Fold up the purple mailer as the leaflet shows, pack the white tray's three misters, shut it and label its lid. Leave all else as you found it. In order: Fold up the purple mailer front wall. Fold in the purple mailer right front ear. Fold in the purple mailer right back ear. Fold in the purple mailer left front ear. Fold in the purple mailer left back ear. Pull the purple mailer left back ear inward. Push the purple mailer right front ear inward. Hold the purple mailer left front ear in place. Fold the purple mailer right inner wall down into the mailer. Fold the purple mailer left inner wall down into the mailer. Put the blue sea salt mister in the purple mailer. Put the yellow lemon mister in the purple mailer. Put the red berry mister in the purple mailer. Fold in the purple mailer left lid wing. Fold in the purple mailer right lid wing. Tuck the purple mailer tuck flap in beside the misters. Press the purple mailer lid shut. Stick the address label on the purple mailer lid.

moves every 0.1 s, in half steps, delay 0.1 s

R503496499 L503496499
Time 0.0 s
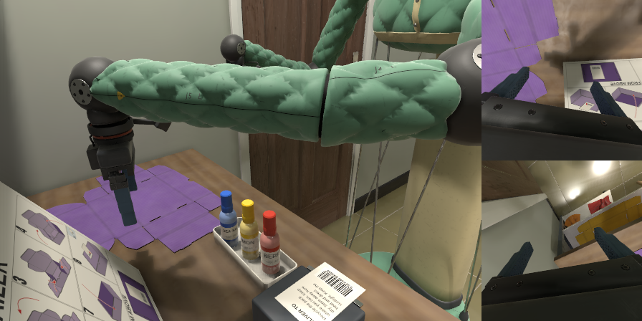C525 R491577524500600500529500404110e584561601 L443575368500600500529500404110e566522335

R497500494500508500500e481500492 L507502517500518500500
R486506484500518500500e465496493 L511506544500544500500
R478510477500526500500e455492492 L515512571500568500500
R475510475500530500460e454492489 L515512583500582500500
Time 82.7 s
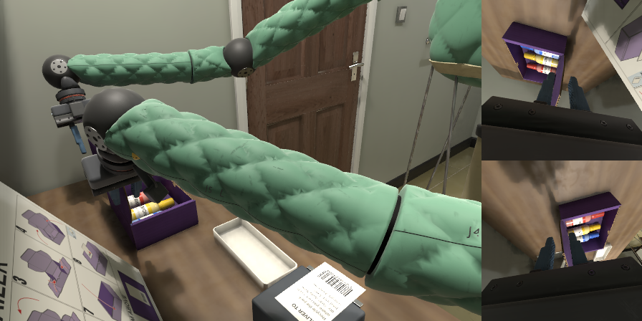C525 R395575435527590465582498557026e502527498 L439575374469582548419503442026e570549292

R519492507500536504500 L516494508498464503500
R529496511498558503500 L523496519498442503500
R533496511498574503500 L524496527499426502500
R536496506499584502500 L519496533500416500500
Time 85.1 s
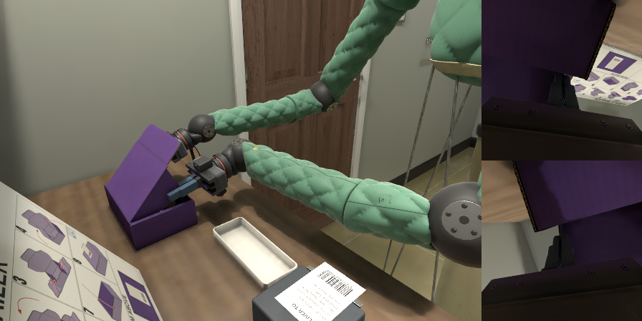C525 R422589439420530448553495416002e575569531 L451589398422516440561505421002e577569335

hold
hold
R504500498 L499496497
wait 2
L502496497
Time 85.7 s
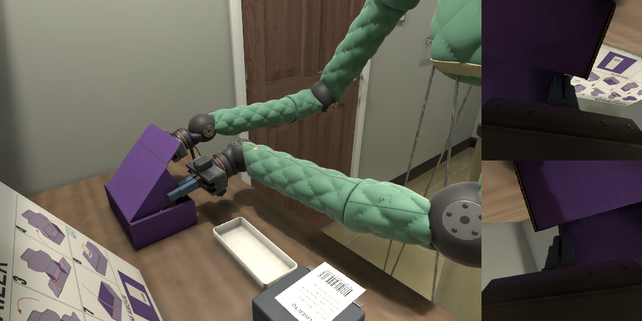C525 R422589439420531448553495416002e576569531 L451589398421516440561505421002e577569335

hold
R504500498500500500514
R506498499502498501500
R508496503503496502500
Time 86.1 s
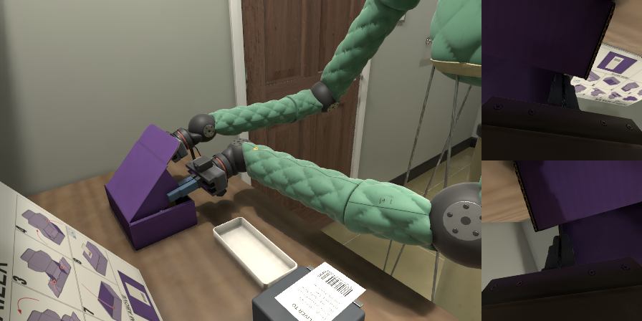C525 R422589439420530448553495415002e576569531 L451589397421516441561505421002e577569335

R532486520503494502500
R556472542503496499500 L503496499
R551448570494504480500
R529428582479516454540
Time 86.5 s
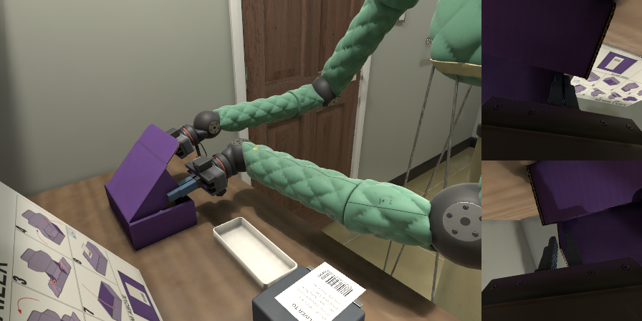C525 R429586446422532447555496417016e581562543 L451589397421517440561505421002e577569335

R507406564471528437500
R499396528468536428500
R495390490467544425500e419516444
R497394460471550425500e391516425
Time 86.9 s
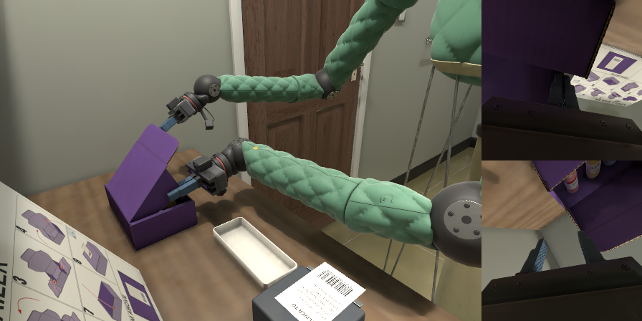C525 R431570456429552452533463413056e579561543 L451589397421517440561505421002e578569335

R502412433475554427500
R509430407478562430500
R517456390483566433500
R523474380487570435500
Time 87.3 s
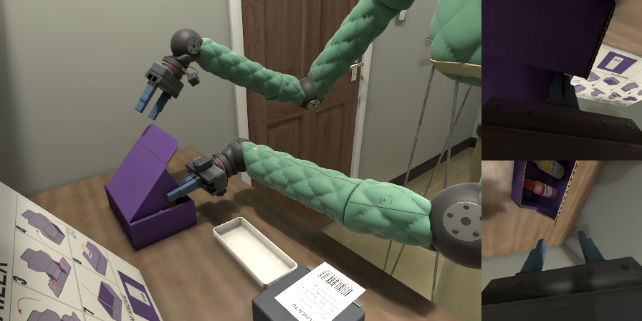C525 R431553445446576464474444421056e557565525 L451589397421517440561505421002e577569335

R527496385491560447500
R529522405497538467500
R533538440500518486500
R536542485
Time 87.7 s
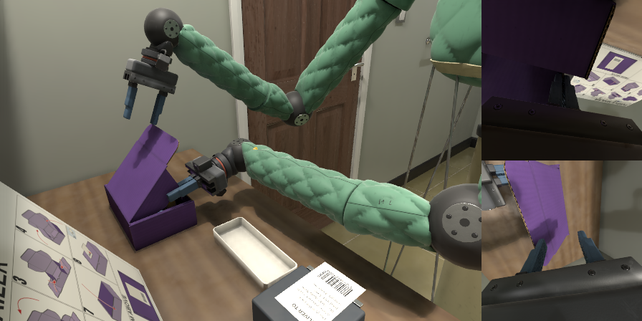C525 R436554421466591477426459446056e544571494 L451589397421516440561505421002e577569335

R534542514
R529546518
R520556510
R509562501
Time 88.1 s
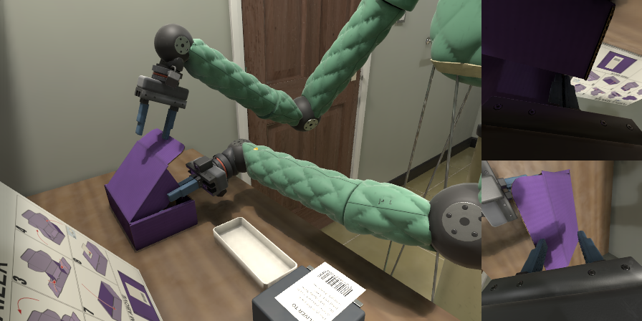C525 R442564422466591477426459447055e553575498 L451589398421515440561505421002e577569335

R497560493e514506500
R489550488e502502494
R485536486500500500493
R484524485
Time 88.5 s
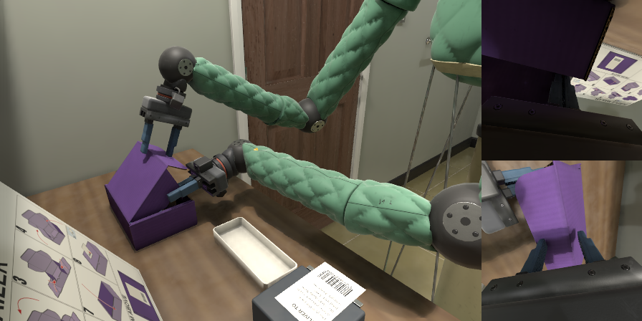C525 R441574422466591477426459447056e555576498 L451589397421516441561505421002e577569335

R483512485500500500485
R485506486
R489502488500500500475
hold
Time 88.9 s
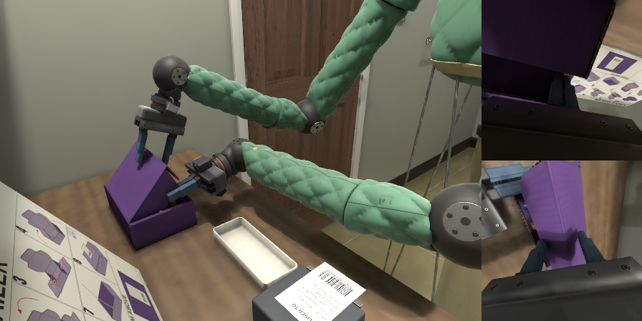C525 R438578419467592478425460447057e553576495 L451589397422517440561505421002e577569335

hold
R502498497
L504496500499500502514
L506494501499502502500
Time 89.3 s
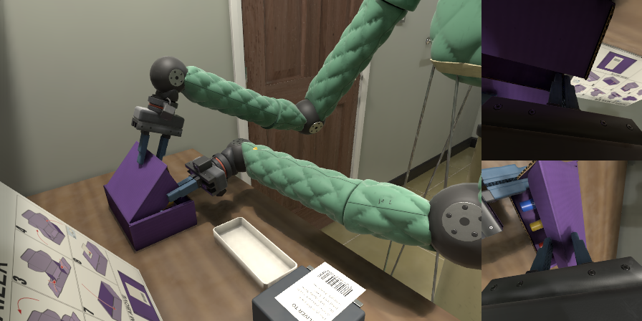C525 R437578419467592477425460447034e553576495 L451589397422516440561505421002e577569335

L521492511498504499500
L550488526495504497500
L572484524495508497500e523514482
L580482493498514499500e535516437
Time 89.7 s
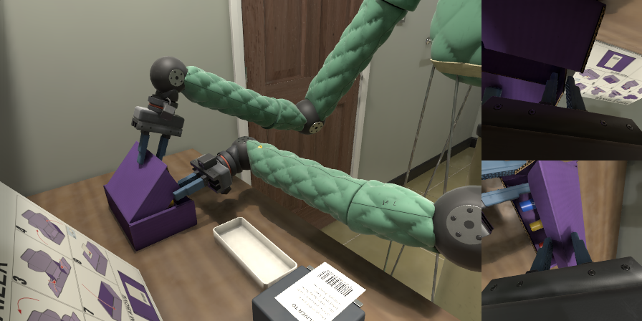C525 R437578419467591477425460447034e553576494 L458588401420516442559502419016e581572333

R506502499497500505500 L571480455499522502500e543510395
R511512502490500512500 L557478436499532502500e544498370
R516524508483498523500 L545474432499538502500e542482358
R517534511478498531500 L534474434500538500500e536472364
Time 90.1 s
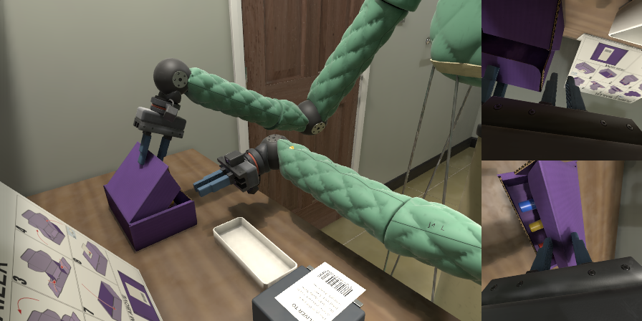C525 R438579419461588473428453450033e561579497 L471584393411516458543502410016e591572307

R517540511476500535500 L524480451500528500500e524472397
R517546511474500538500 L513488472499516502500
R517540511484500521500
R519526512511500483500
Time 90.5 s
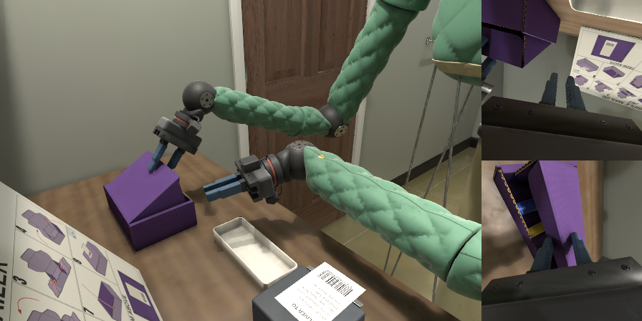C525 R441586421444573461441431458033e577584501 L475581385405516473527502404016e595568293

R516510512533500455506
R517508511537500448500
R519512512535500451518
R518514509532500456500e415470482
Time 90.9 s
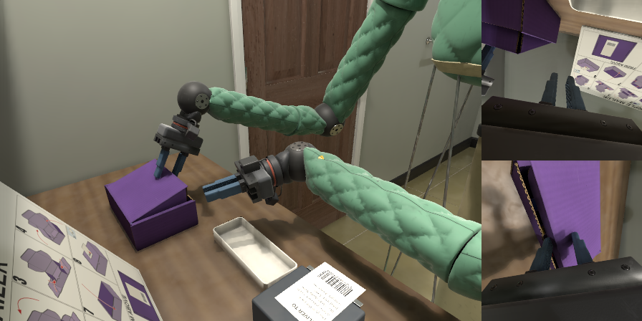C525 R445592424465590476426457448050e564580500 L475582385405516473527501404016e595568293

R514516509525500464503
R510518504520500472500
R506516501516500479500
R504510500511500486500
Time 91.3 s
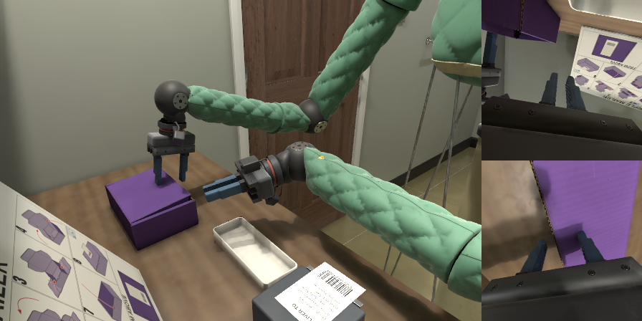C525 R446595425487599492419485443056e554576497 L475581385405516473527501404016e595568293

R504506500505500492500
hold
hold
hold
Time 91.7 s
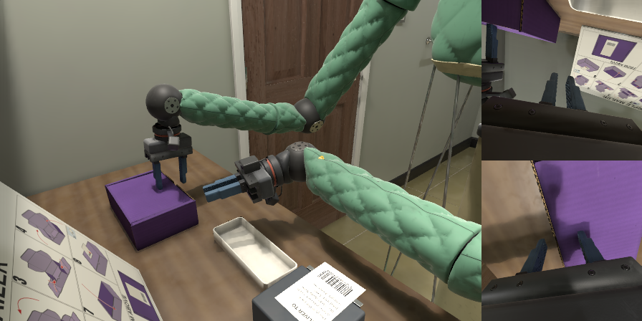C525 R447597426492600495419491443056e553576496 L475581385405516473527501404016e595568293

R503478499
R503458499
R501442498
R498442499500498500500 L508496495502500501500
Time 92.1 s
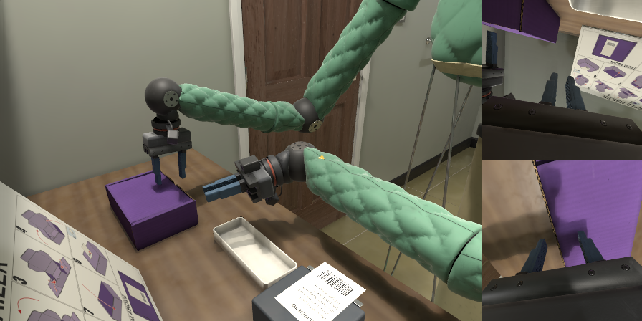C525 R447592426493600495419491443056e552575496 L475581385405516473527501404016e595568293

R478454509502484501500 L539492480506498501500
R457474520504466500500 L573488463518496502510e554510463
R448484526506442501500 L600484450542490508500e589522457
R445484527506420501473 L614482442565484513500e616530462
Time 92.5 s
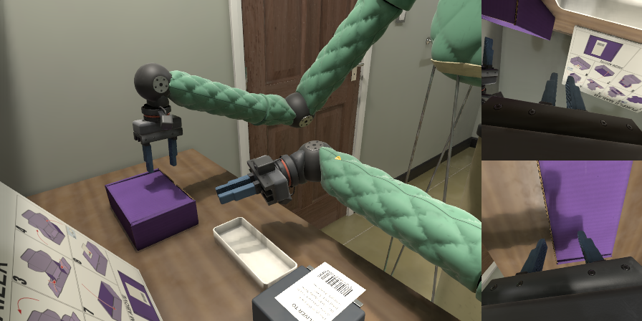C525 R440585428493600496430492429056e545571498 L485580379405517473529511405016e601570289

R444482529506410501500 L624482438578480516500e633534468
R441482529506404501500 L629480434584478517500e646528471
R441484529506404501500 L629482434584476517500e648520475
R440482528506404501500 L628482436581474518500e648512479
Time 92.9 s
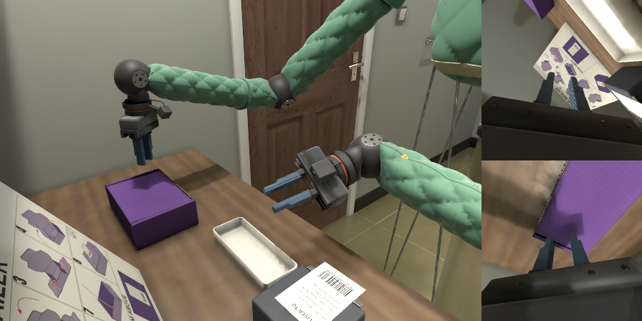C525 R426582435495600497497497400029e529553510 L513576365408525471538568437026e637577279

R441484527506404501500 L626484435580472519500e648502482
R444484526504406500500 L624484434580470519500e648492479
R442482528504406500500 L623488428580470519500e650478476
R445484527504412500500 L607494428573470520500e640470477
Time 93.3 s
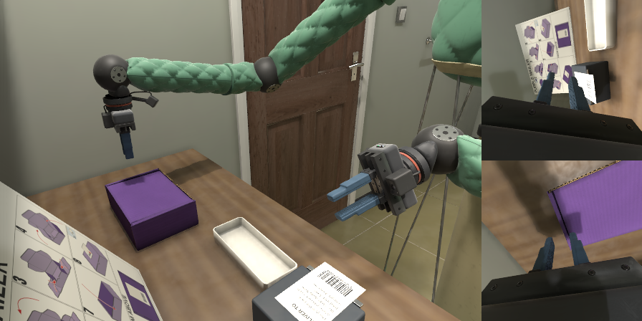C525 R414579441497600498561500421029e519540514 L539573351410531468535594493026e670575274

R445484527503430502500 L554512432551478513500e609480500
R446486525502450501500 L503528443528488508500e571500526
R466490516502474501500 L485524464511494505500e531510526
R488494504 Le506508513
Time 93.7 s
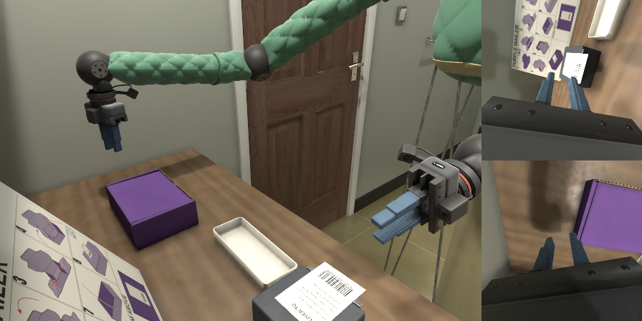C525 R404577446497600498586501449029e513533514 L544577340412533467528594520026e686572275

hold
hold
hold
R506496499500500500500
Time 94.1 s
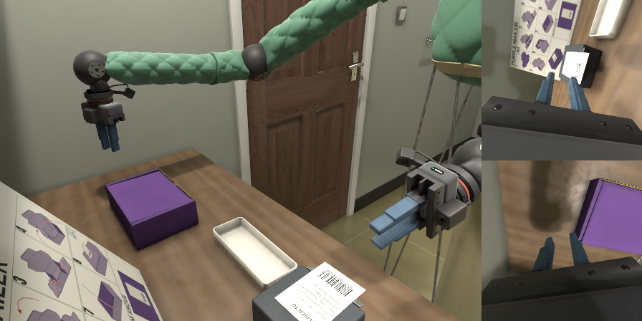C525 R403577446497600499586502450029e512532513 L544577340412533467527594521026e688573276

L503500499
hold
hold
hold
L495520497e503510521
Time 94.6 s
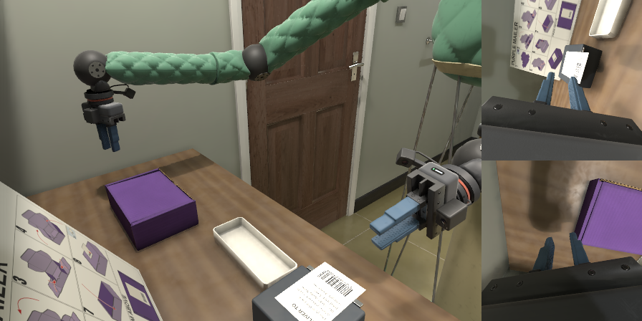C525 R403577446497600499586502450029e512533513 L544577340412533467527594521026e688573276

L486542496e516520546
L478556493e526530568
L475554491500500500500e527534578
L471548489e517530574
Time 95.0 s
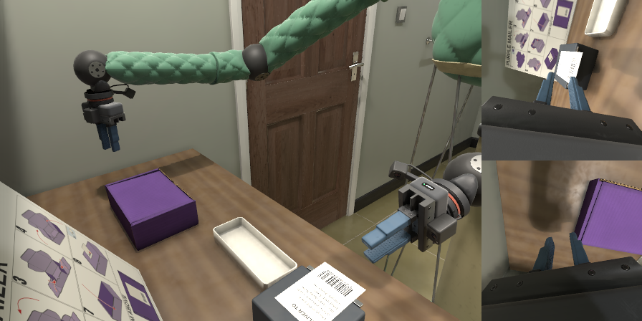C525 R403577446497600499586502450029e512532513 L541585339412533467527594521026e692576285

L470540488e505528567
L471526486e499524558
L475516487498500499500e495524553
L486504491e493514533
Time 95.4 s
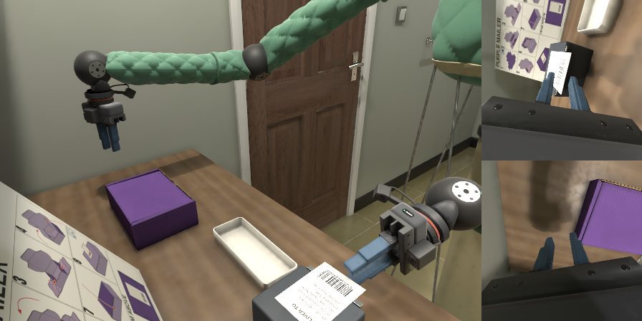C525 R403577446497600499586502450029e512533513 L534593337412533467527594521026e696582299

L497500498500500500474
R503494499 L503496499
hold
hold
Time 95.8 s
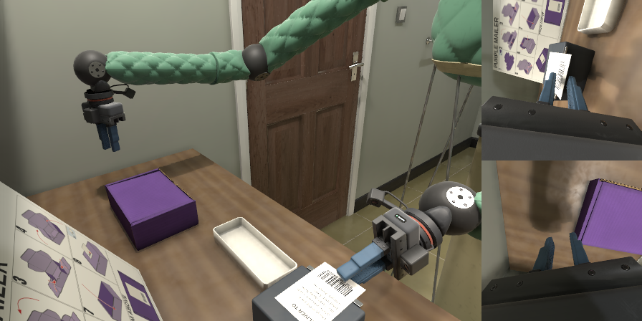C525 R403577446497600499586502450029e512532513 L532594336412533467528594520004e696583303

hold
hold
hold
hold
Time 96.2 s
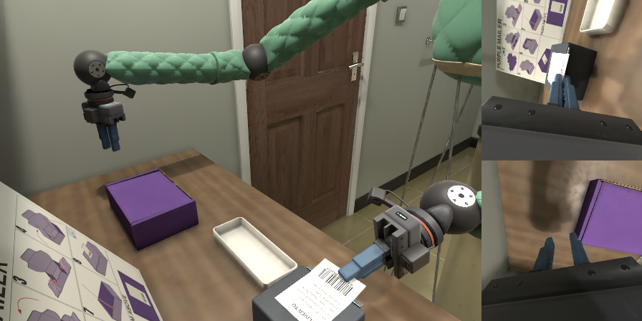C525 R403577446497600499586502450029e512532513 L532593336411532466526595519002e696583303

L503504499
L507494500e500508519
L511478502e511510540
L521450511
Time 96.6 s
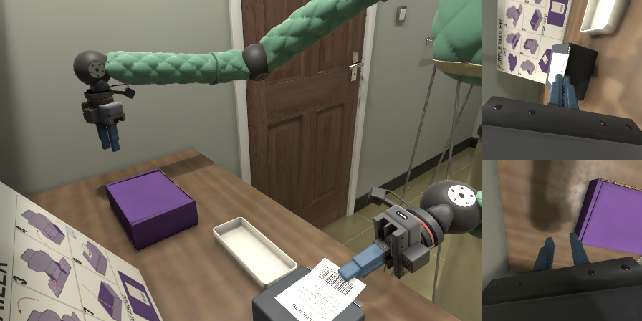C525 R403577446497600499586502450029e512533513 L532592336411532467527594519000e698584307

L525424520
L495418542e454520525
L457430565e413538549
L424452580e384546571
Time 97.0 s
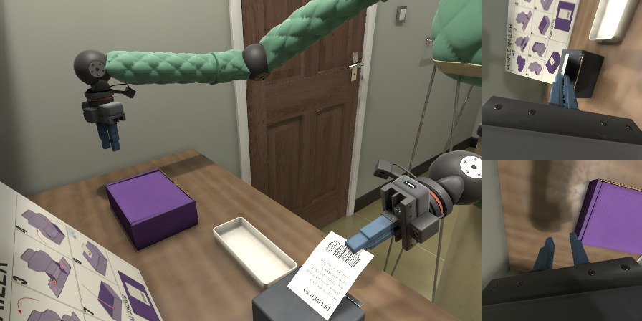C525 R404577446497600499586502450029e512532513 L533578342412533467528594520000e692587314

L407472588e375544582
L401484587e373534581
L402490585e378524577
L402492585500502500500e378516577
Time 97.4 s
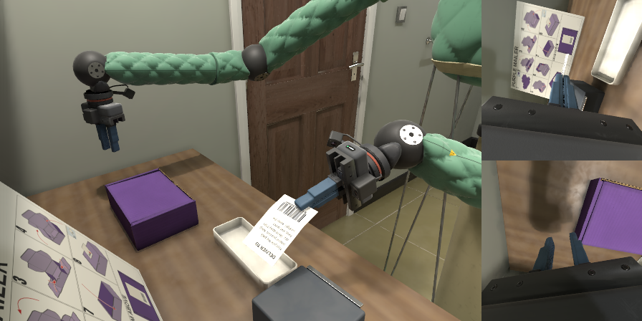C525 R403577446497600499586502450029e512532513 L513573360412533466528594520000e668595331

L402494585e381510576
L402494585502502501500e383502573
L400494584502502501500e384494571
L401496582e388486569
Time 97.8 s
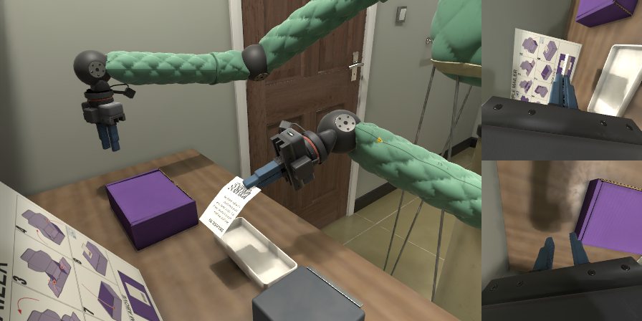C525 R403577446497600499586502450029e512532513 L494572377412533467528594520000e650596343

L401496582e389480567
L404494581500502500500e375474533
L407494581e348464483
L408494575e332450449
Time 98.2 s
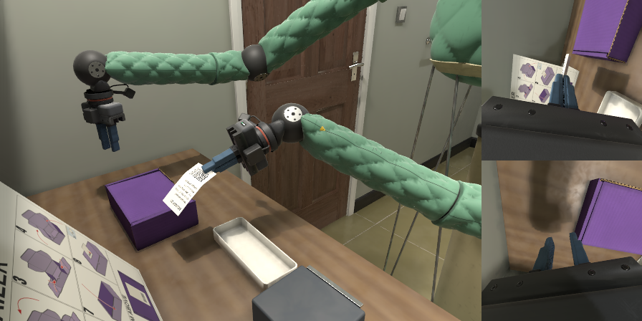C525 R403577446497600499586502450029e512532513 L470572397411533467528594519000e619590353

L409496573503502499500e339440463
L409498573e353434493
L410500576501502498500e367430516
L421508569e386432520
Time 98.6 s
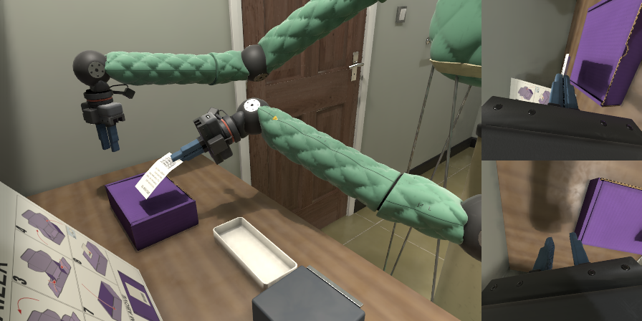C525 R403577446497600499586502450029e512532514 L450572412411533468528594520000e590578350

L437520555e404438518
L458524533e437456517
L480512513
L499502502
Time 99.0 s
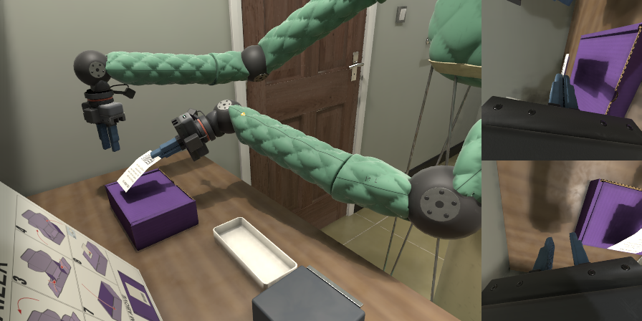C525 R403577446497600499586502450029e512532514 L437576423411533468528594519000e577570353

hold
L504498498500502500500
hold
hold
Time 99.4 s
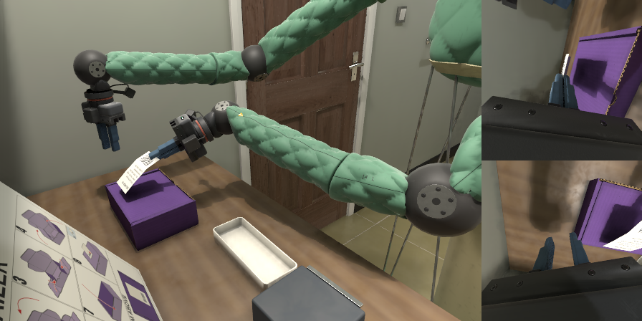C525 R403577446497600499586502450029e512532514 L437576423411533469528594519000e577570352

hold
hold
hold
hold
R525498464 L502512497
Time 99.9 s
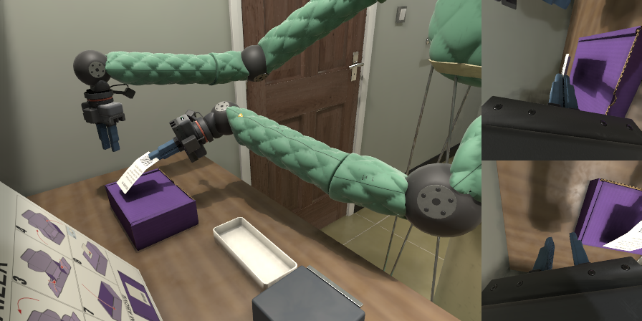C525 R403577446497600499586502450029e512532514 L437576423411534469529594519000e577570352

R548502427 L505530496502500501500
R564506401 L510542499
R569506394 L512544503e500498512
R568520396 L513540506e492494509
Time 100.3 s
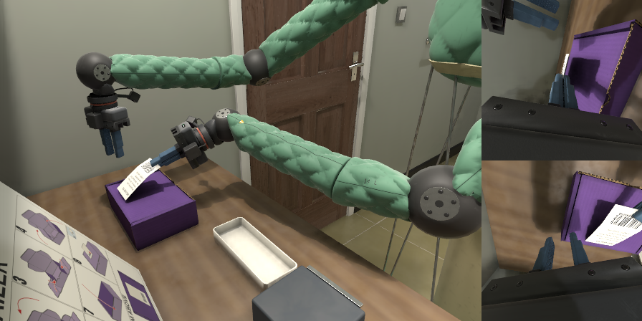C525 R413578431497600499586502450029e514538508 L438583423411533469528594520000e580571353

R558532411498498499500 L508526503e493494512
R538526443
L503500502
R503496499
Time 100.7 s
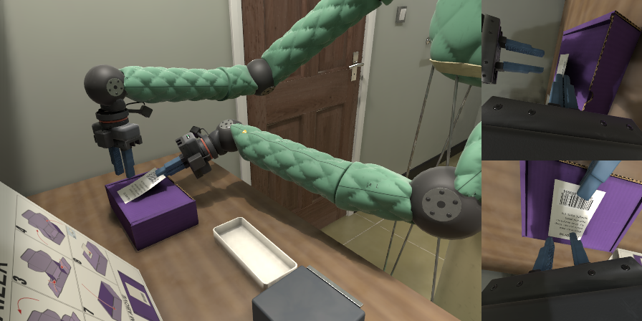C525 R422584416497600498587501451029e515543503 L439589424411533469528594520000e580572353

hold
hold
L502496497
R504496498
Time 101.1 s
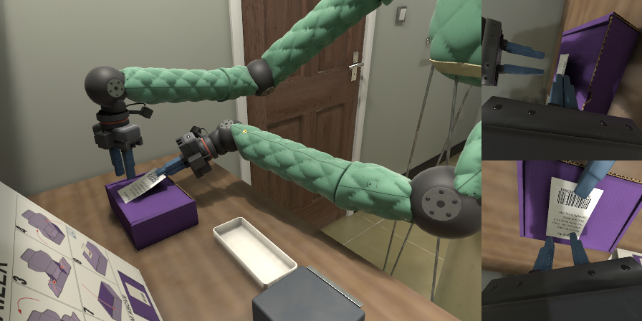C525 R422584416498600498587501450029e515543503 L439588424411533469528594520000e580572353

L502496497
hold
R503494499
hold
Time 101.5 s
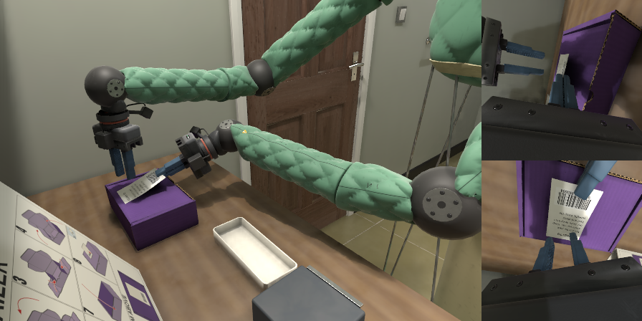C525 R422584416498600498587501451029e515543503 L439588423411533469528594520000e580572353

hold
R503516495
R503536492
R504546490
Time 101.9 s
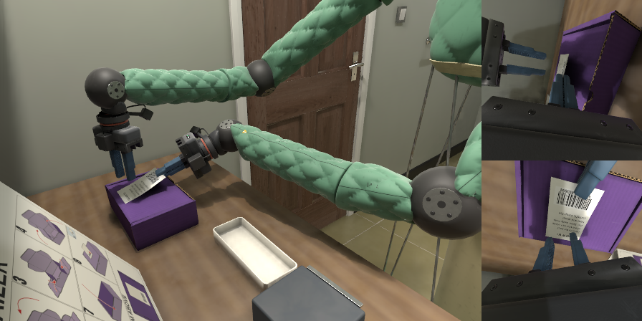C525 R422588415498600498587501451029e516544502 L439588424411533469528594520000e580572353

R503538492
R504536493
R504528498
R503516499
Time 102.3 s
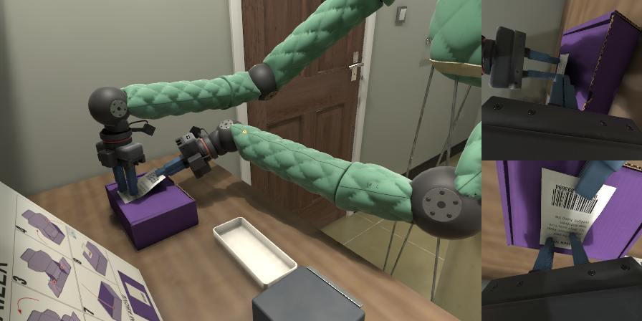C525 R423595414498600498587501450028e517546500 L439589423411533469528594520000e580572353

L503496499499500502514
hold
hold
hold
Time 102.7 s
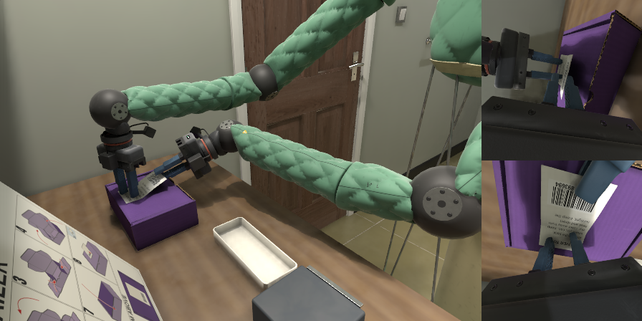C525 R422596414498600498587501450029e517546500 L439588424411533469528594520014e580571353

L504496500
L513494506498500499500e489494503
L525492513497500498500e488494500
L537488523494502499500e496498502
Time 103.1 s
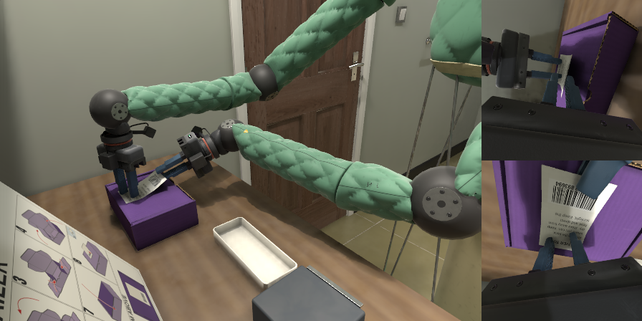C525 R422596414497600498587501450028e517547500 L441588425411533469528594518014e580571352

L545486530492504497500e505502510
L534488521e504502512
L515492507498500499500
L503496499
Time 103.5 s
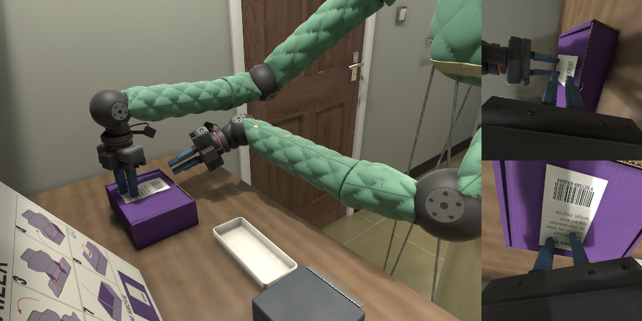C525 R422596414497600498587501450028e517547500 L447586429411533469530594515014e582573353

hold
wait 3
L502496501
hold
hold
